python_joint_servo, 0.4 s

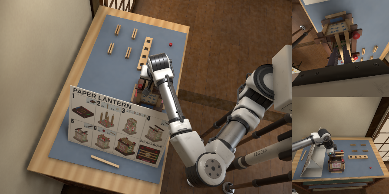R joints -67 96 81 128 -107 -80 27, 615 -44 1008, 1 -26 -97, 100 2 0, 16. Torso joints 674. Base. Camera 622 453 1852, 1 -44 -90, -97 -21 10
arm.servo_j([-1.161, 1.669, 1.413, 2.233, -1.860, -1.401, 0.477])
arm.gripper.move(0.016)
torso.move(0.674)
base.move(0.000, 0.000, 0.000)

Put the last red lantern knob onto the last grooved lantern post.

arm.servo_j([-0.978, 1.818, 1.390, 2.252, -1.885, -1.339, 0.027])
arm.gripper.move(0.030)
